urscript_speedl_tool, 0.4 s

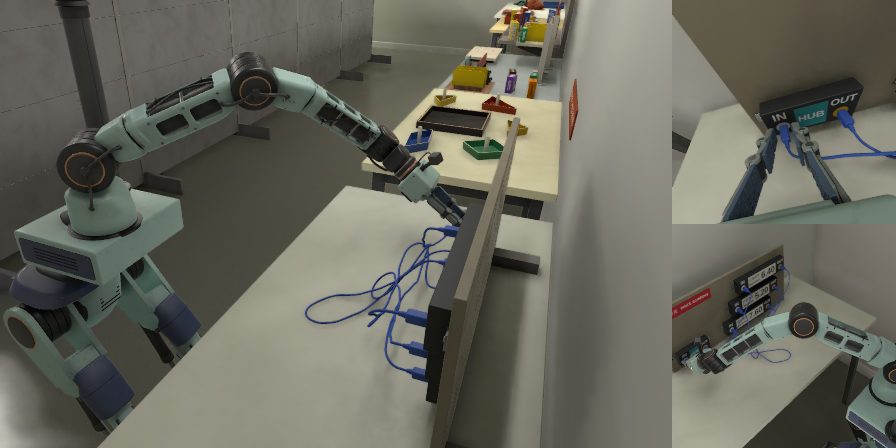R 321 581 1075, 74 61 -30, -38 0 -93, 28. Base. Camera 666, 1 48 88, 100 -2 0

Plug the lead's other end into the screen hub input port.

speedl(in_tool([0.000, -0.001, -0.123, 0.00, -0.01, -0.01]), a=5)
rq_move(141)
set_base([0.000, 0.000, 0.000])
